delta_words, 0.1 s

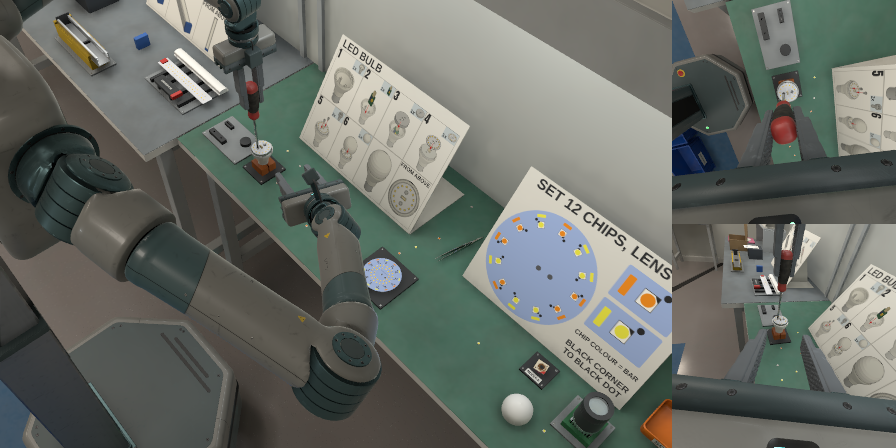R -85 1048 927, -34 41 85, 93 0 37, 52. L -190 1034 1147, 0 100 -1, 80 0 60, 29. Base. Camera 1277, 0 79 61, 100 0 0

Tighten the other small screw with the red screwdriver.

R right 0 L down 5 cw 2 close 29 B500500500
